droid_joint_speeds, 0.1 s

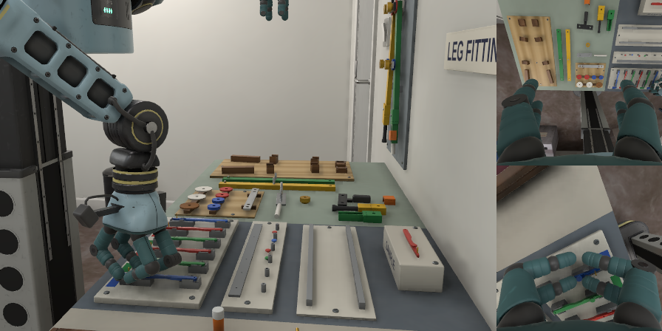R joints 50 83 -100 117 56 -55 -106, 276 -378 10, -5 -7 -100, -89 46 1, 6, tips 19 -11 109, 19 11 109, -19 11 109, -19 -11 109. L joints 114 39 -92 102 -69 99 -25, 434 125 409, 0 0 -100, 0 -100 0, 112, tips 19 66 131, 19 -66 131, -19 -66 131, -19 66 131. Torso joints 800. Base. Camera 515 -957 316, -13 97 -23, 99 13 -1

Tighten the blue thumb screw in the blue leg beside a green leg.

[0.00, 0.00, 0.00, 0.00, 0.00, 0.00, 0.00, 1.00, 0.000, 0.000, 0.000, 0.000, 0.000, 0.000, 0.000, 0.000, 0.000, 0.000, 0.000, 0.000, 0.00, 0.00, 0.00, 0.00, 0.00, 0.00, 0.00, 0.00, 0.000, 0.000, 0.000, 0.000, 0.000, 0.000, 0.000, 0.000, 0.000, 0.000, 0.000, 0.000, 0.000, 0.000, 0.000, 0.00]
